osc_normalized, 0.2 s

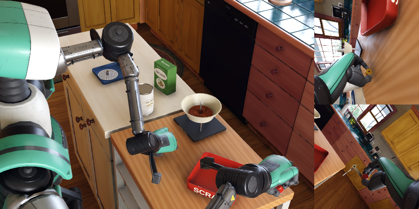R 595 -253 197, 44 0 -90, 78 50 38, 10, tips 14 32 124, 22 59 126, 7 56 125, -10 43 56, -22 41 51. L 412 115 22, -8 60 -79, -99 -13 0, 7, tips 15 -31 124, 16 -62 125, 7 -44 66, -10 -41 58, -22 -41 53. Base. Camera 136 -771 922, 23 76 -61, 96 -29 0

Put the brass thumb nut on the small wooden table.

[0.000, 0.000, 0.000, 0.000, 0.000, 0.000, 1.00, 0.000, 0.000, 0.000, 0.000, 0.000, 0.000, 0.000, 0.000, 0.000, 0.000, 0.000, 0.000, 0.000, 0.000, 0.000, 0.000, 0.007, 0.026, -0.159, -0.018, -0.018, 1.00, 0.000, 0.000, 0.000, 0.000, 0.000, 0.000, 0.000, 0.000, -0.010, 0.000, 0.000, 0.000, -0.002, -0.004, -0.007, 0.000, 0.000, 0.000]
